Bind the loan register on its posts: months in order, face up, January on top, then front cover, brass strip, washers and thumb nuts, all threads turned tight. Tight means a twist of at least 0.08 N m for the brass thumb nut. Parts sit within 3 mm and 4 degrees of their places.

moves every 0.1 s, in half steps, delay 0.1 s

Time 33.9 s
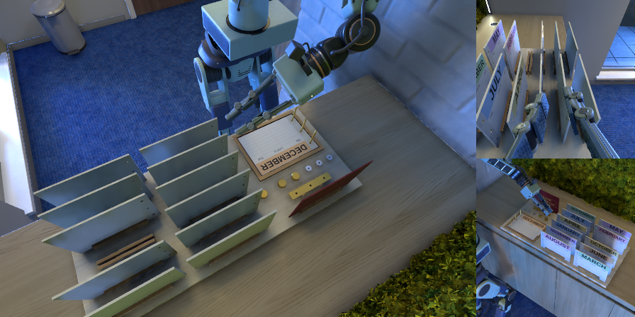C560 R507609337422553466447474580026e553514426

R432558499477508486500
R450550500485506489500
R468532501491504493500
R485518500495502498500
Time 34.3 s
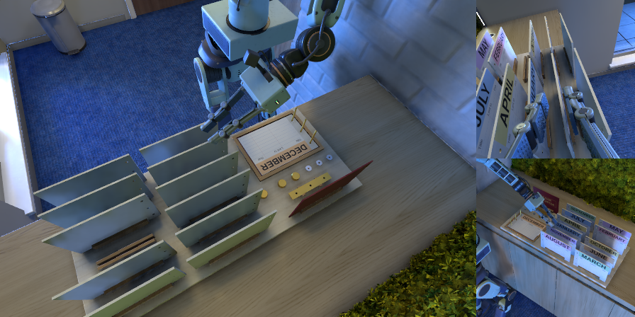C560 R491619336426554460451497587026e555517422

R491510499497500499500
hold
hold
hold
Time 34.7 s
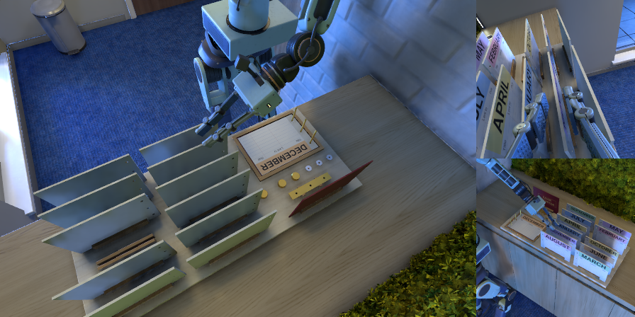C560 R489622336427554459452501588026e557519420

hold
R489510494
R477520486499500498500
R471532482
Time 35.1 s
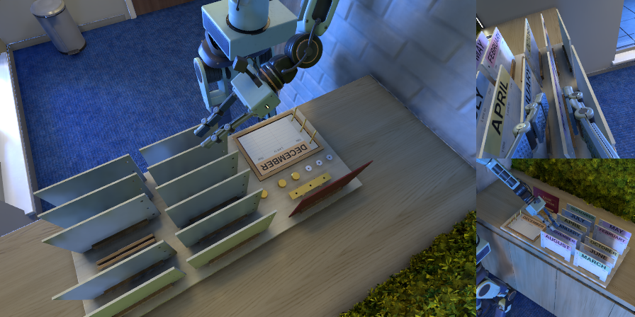C560 R487623335427554459452501588026e557519419

R471540484
R477536486
R483526490
R490514498
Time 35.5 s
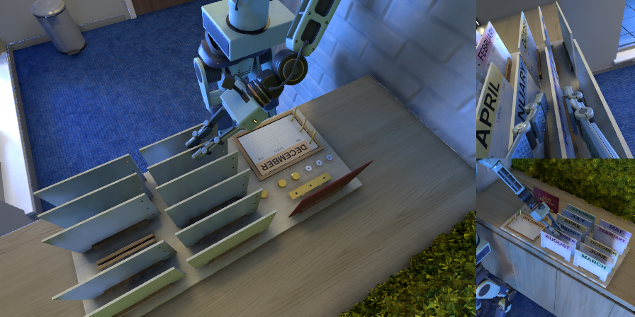C560 R481631331427555459452501588026e561527411

hold
hold
R502500499500500500474
hold
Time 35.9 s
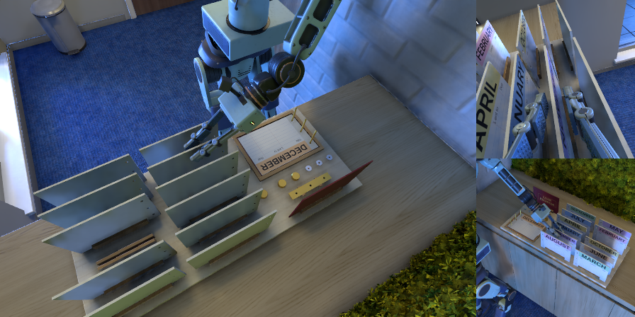C560 R480632331427555459452501588026e562529410

R500500500
hold
hold
hold
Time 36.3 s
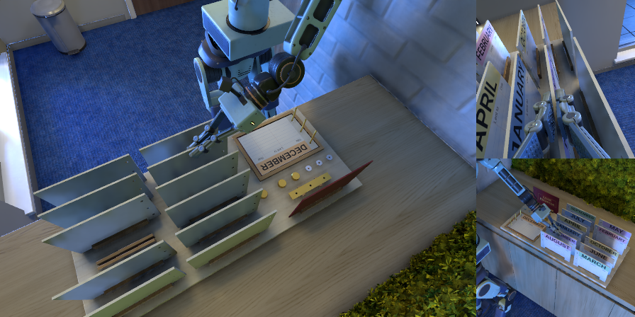C560 R481632331427555459452501588004e562529410

R500496500
R500482500
R500464500
R503448503
